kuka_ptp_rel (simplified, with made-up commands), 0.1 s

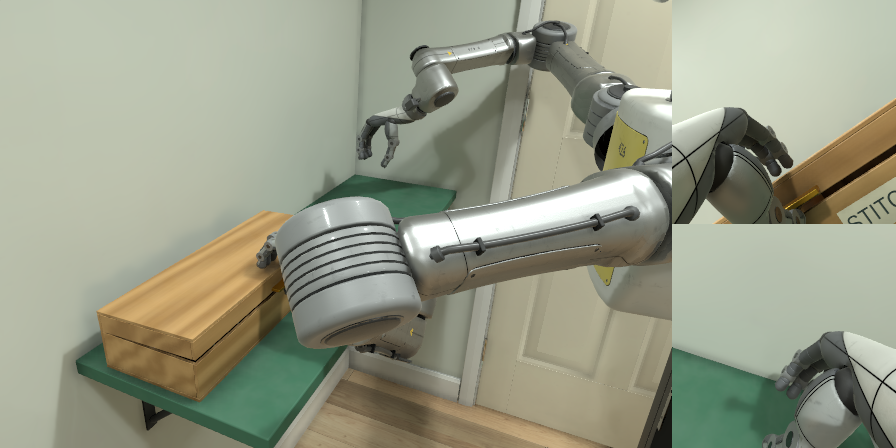R joints 90 94 -87 117 -118 57 -101, 592 -372 166, 18 8 -98, 92 -36 14, 47, tips 13 19 134, 25 82 136, 7 82 136, -12 83 132. L joints 76 56 -118 126 -33 -91 128, 612 139 96, 79 -8 -61, -61 6 -79, 44, tips 14 -20 134, 25 -80 135, 7 -80 135, -11 -81 131. Torso joints 622. Base. Camera 296 808 498, 29 -87 -39, -95 -32 3

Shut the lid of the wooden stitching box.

R: GRIP(46.9)
L: PTP_REL {A1 -0.14, A2 -0.09, A3 0.02, A4 -0.15, A5 -0.08, A6 0.01, A7 0.03}
L: GRIP(42.9)
